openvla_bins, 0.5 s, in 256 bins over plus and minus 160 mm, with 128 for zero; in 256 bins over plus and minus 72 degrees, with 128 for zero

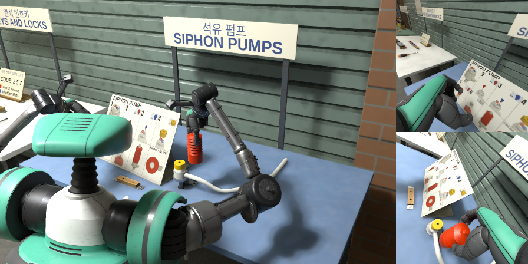R -12 21 1271, 4 90 44, -24 -42 88, 43, tips 15 16 124, 24 75 125, 7 74 125, -10 43 56, -22 42 51. L -387 -52 1340, 66 47 58, 45 37 -81, 34, tips 15 -13 125, 15 -81 126, 6 -43 74, -10 -40 66, -21 -39 59. Base. Camera 786, -4 -90 -44

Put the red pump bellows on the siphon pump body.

89 128 142 128 128 128 75 128 128 128 128 128 128 128 128 128 128 128 128 128 128 128 128 128 128 128 128 128 90 128 128 128 128 128 128 128 128 128 128 128 128 128 128 128 128 128 128
